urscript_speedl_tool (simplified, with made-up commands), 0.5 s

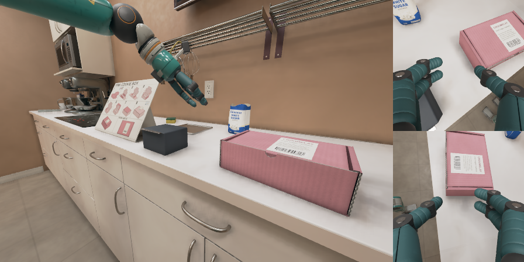R 285 1 155, -35 74 57, 68 -21 70, 50, tips 0 -34 146, 12 33 147, -12 33 147. L 4 7 414, 68 70 21, 30 -1 -95, 50, tips 0 34 146, 12 -33 147, -12 -33 147. Base. Head 31 13. Camera 1089, 0 23 97, 100 0 0

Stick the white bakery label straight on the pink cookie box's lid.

halt
